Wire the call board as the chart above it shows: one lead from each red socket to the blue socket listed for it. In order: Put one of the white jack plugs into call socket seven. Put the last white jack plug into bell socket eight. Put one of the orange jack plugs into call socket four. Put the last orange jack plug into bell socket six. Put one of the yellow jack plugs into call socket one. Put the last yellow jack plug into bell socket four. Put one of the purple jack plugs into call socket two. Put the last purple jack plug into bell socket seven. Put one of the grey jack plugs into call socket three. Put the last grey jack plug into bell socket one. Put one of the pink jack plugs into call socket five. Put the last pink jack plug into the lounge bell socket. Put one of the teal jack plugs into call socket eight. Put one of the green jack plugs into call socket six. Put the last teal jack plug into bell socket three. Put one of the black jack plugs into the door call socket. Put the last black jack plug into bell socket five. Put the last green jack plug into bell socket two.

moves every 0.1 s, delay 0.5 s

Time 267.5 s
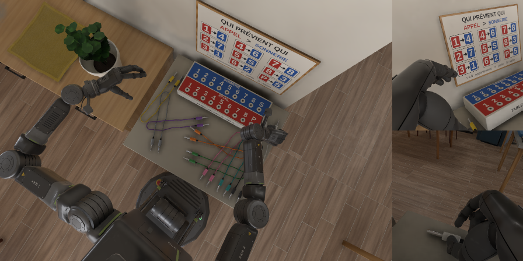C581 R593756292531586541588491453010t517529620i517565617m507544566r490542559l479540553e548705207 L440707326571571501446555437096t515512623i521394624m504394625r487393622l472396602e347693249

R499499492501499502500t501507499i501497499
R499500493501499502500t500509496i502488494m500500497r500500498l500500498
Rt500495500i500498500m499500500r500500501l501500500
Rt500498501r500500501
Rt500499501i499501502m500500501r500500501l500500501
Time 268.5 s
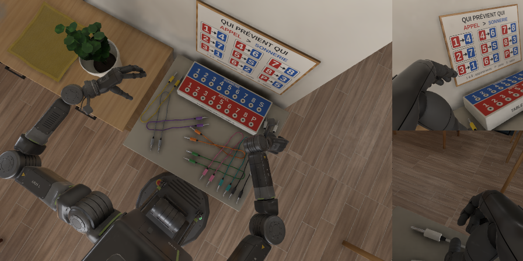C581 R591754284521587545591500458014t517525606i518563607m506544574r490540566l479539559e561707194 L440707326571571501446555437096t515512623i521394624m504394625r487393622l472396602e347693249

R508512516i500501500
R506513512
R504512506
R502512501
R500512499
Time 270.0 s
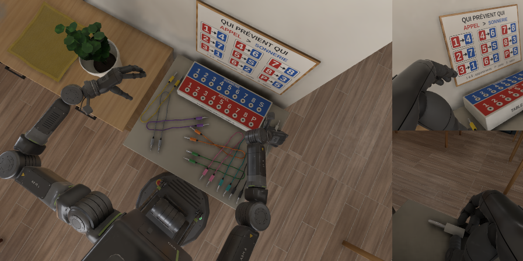C581 R595764293521587545591500458008t518531606i518564608m506544574r490540566l478539560e549707205 L440707326571571501446555437096t515512623i521394624m504394625r487393622l472396602e347693249

Rt503523486i505479485
Rt503524485i505478485m500500497r500500497l501501497
Rm500500497r500500497
Ri505478485m500500497r500500497l501500498
Rm500500497r500500497l500500498
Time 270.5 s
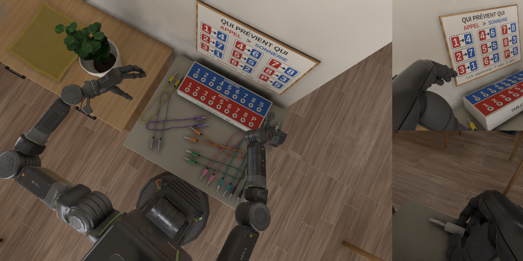C581 R595764293521587545591500458003t518533606i518559608m506544574r490540566l478539560e549707205 L440706326571571501446555437096t515512623i521394624m504394625r487393622l472396602e347693249

Ri505478484m500500497r500500497l500500498
R500502499
Rm500500497r500501497l500501498
R500498499498496501500
R499494500496492502500
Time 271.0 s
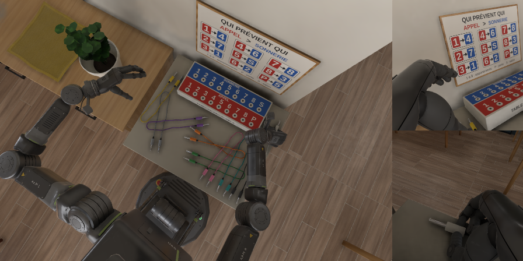C581 R595764293521587545591500458000t518535605i519557607m506544569r490540561l479540556e549707205 L440707326571571501446555437096t515512623i521394624m504394625r487393622l472396602e347693249

R499489501494489503500t503521486i505479485m500501498r499501499l500501498
R499485501493487503500t502517490i504482489m500501498r499501498
R498483501492485503500t501513493i503486492m500501497l500501498
R497482501491484502500t500510495i502489494m500501498r500501499
R496482502490484502500t501510495m500501500r500502499
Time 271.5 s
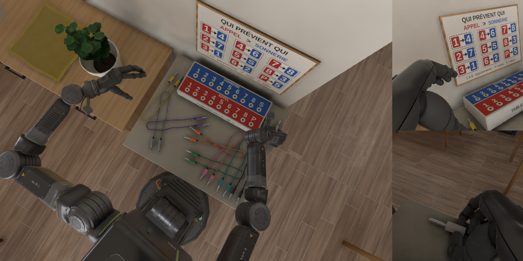C581 R594764293520587545592499460000t518536605i519558607m506544565r490541557l479541553e550707205 L440707326571571501446555437096t515512623i521394624m504394625r487393622l472396602e347693249

R496483502490484501500r500502500e505485502
R495483503490483500500
R493484503490483500500
R492484503490484500500
R492484503490484499500
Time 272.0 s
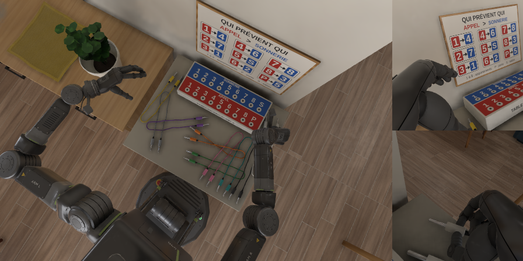C581 R593757293506594535599500484001t518535605i518558608m506545561r490542555l478542550e555704202 L440707326571571501446555437096t515512623i521394624m504394625r487393622l472396602e347693249

R492485503490483498500
R491485503491484497500
R490486504491484497500
R490486504491483496500
R489486504491483495500
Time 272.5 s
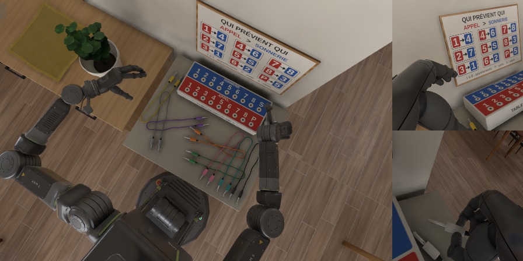C581 R589749295497599517599500515002t518535606i518558608m506546562r490544555l478542550e557697204 L440707326571571501446555437096t515512623i521394624m504394625r487393622l472396602e347693249

R489487503492484495500
R488487503492484495500
R487488503492484494500
R486488504493483494500
R487488504493484493500e497491503
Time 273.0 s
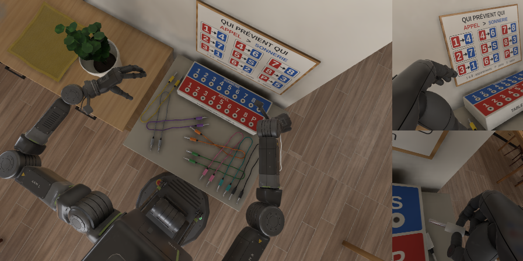C581 R584742297501600498590500544002t518535606i518558608m506546562r490544555l478542550e555691207 L440707326571571501446555437096t515512623i521394624m504394625r487393622l472396602e347693249

R487489503493484493500e498490503
R486490503494484493500
R486490503495483492500
R486490503495483491500
R486491503495484491500
